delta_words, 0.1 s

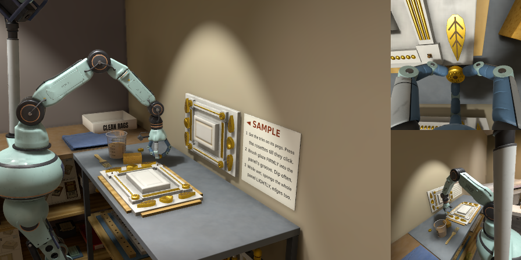R -176 701 1949, 6 100 -3, 10 2 100, 30, tips 0 -24 132, 20 11 132, -20 10 133. Base. Camera 755, 0 27 96, 100 -1 0

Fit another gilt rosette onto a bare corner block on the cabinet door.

R left 3 near 38 cw 7 close 15t500503499i497498499m503498499 B500500500
